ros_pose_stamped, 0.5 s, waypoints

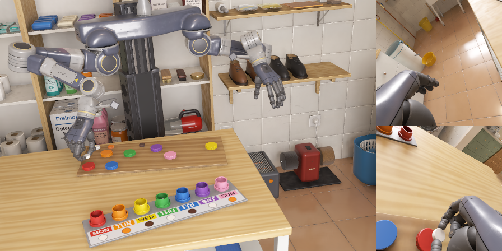R 388 -406 45, -1 0 -100, 62 -79 0, 9, tips 18 28 106, 18 61 108, 7 43 65, -9 41 58, -21 40 53. L 463 278 112, 0 0 -100, -100 1 0, 96, tips 15 12 123, 21 -106 124, 4 -106 125, -13 -107 122, -28 -104 102. Base. Camera 1666 -649 691, -82 41 -40, 47 88 -7
right_pose: {position: {x: 0.3880, y: -0.4056, z: 0.0447}, orientation: {x: -0.945, y: -0.326, z: 0.004, w: 0.001}}
right_gripper: {position: 0.0086}
right_thumb: {thumb_x: 0.0179, thumb_y: 0.0284, thumb_z: 0.1064}
right_index: {index_x: 0.0180, index_y: 0.0606, index_z: 0.1081}
right_middle: {middle_x: 0.0067, middle_y: 0.0434, middle_z: 0.0649}
right_ring: {ring_x: -0.0094, ring_y: 0.0408, ring_z: 0.0577}
right_little: {little_x: -0.0211, little_y: 0.0404, little_z: 0.0527}
left_pose: {position: {x: 0.4627, y: 0.2785, z: 0.1123}, orientation: {x: 0.705, y: -0.709, z: -0.002, w: 0.000}}
left_gripper: {position: 0.0960}
left_thumb: {thumb_x: 0.0151, thumb_y: 0.0120, thumb_z: 0.1231}
left_index: {index_x: 0.0211, index_y: -0.1057, index_z: 0.1242}
left_middle: {middle_x: 0.0040, middle_y: -0.1062, middle_z: 0.1253}
left_ring: {ring_x: -0.0125, ring_y: -0.1069, ring_z: 0.1215}
left_little: {little_x: -0.0281, little_y: -0.1044, little_z: 0.1022}
base: {forward: 0.0000, left: 0.0000, turn_left: 0.000}

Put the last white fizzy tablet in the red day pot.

right_pose: {position: {x: 0.5046, y: -0.4285, z: 0.0463}, orientation: {x: -0.904, y: -0.428, z: 0.001, w: 0.002}}
right_gripper: {position: 0.0000}
right_thumb: {thumb_x: 0.0169, thumb_y: 0.0306, thumb_z: 0.1040}
right_index: {index_x: 0.0192, index_y: 0.0527, index_z: 0.1043}
right_middle: {middle_x: 0.0067, middle_y: 0.0446, middle_z: 0.0625}
right_ring: {ring_x: -0.0095, ring_y: 0.0412, ring_z: 0.0571}
right_little: {little_x: -0.0211, little_y: 0.0414, little_z: 0.0512}
left_pose: {position: {x: 0.4632, y: 0.2788, z: 0.1131}, orientation: {x: 0.705, y: -0.709, z: -0.002, w: 0.000}}
base: {forward: -0.0003, left: 0.0000, turn_left: 0.000}
